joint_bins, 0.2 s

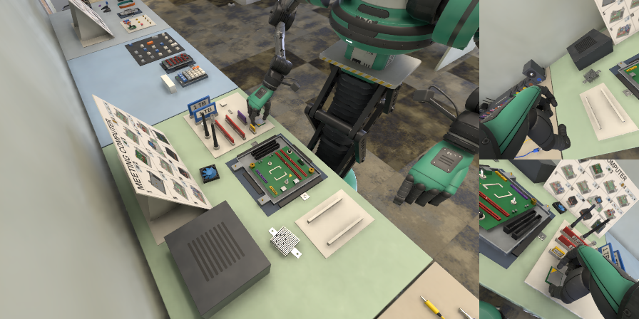R joints -23 44 -23 132 -5 -67 57, 308 -206 15, 0 0 -100, 99 -15 0, 22, tips 15 22 125, 15 72 125, 7 44 74, -10 40 66, -21 39 60. L joints -6 57 12 129 49 -79 26, 414 329 214, 1 0 -100, -100 2 -1, 24, tips 17 -20 107, 16 -74 108, 6 -44 74, -10 -40 66, -21 -39 59. Torso joints 382. Base. Camera 846 295 703, -39 -47 -79, -72 69 -5

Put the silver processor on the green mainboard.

127 128 128 128 128 128 128 58 128 128 128 128 128 128 128 128 128 128 128 128 128 128 128 127 128 129 128 128 128 128 65 128 128 128 128 128 128 128 128 128 128 128 128 128 128 128 128 128 128 128
